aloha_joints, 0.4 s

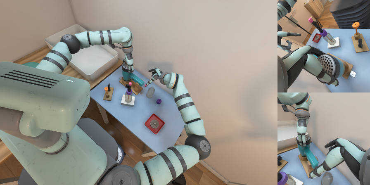R joints 85 51 -65 89 -95 53 -159, 562 -15 234, -27 50 -82, 88 48 0, 61, tips 13 -11 103, 13 89 104, 5 36 62. L joints 90 49 -70 67 148 -101 -44, 565 155 183, 6 16 -99, 35 92 17, 77, tips 14 12 103, 19 -77 106, 4 -79 105. Torso joints 229. Base. Camera 128 -180 835, 45 21 -87, 61 -78 13
[1.565, 0.848, -1.221, 1.167, 2.592, -1.768, -0.761, 0.95, 0.014, 0.012, 0.103, 0.019, -0.077, 0.106, 0.004, -0.079, 0.105, 1.489, 0.893, -1.126, 1.560, -1.654, 0.933, -2.773, 0.76, 0.013, -0.011, 0.103, 0.013, 0.089, 0.104, 0.005, 0.036, 0.062, 0.229, 0.000, 0.000, 0.000]

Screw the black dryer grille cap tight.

[1.580, 0.854, -1.219, 1.168, 2.611, -1.788, -0.749, 1.00, 0.013, 0.017, 0.100, 0.018, -0.094, 0.102, 0.004, -0.093, 0.103, 1.489, 0.895, -1.126, 1.564, -1.656, 0.932, -2.770, 0.76, 0.013, -0.011, 0.103, 0.013, 0.090, 0.104, 0.005, 0.036, 0.061, 0.229, 0.000, 0.000, 0.000]
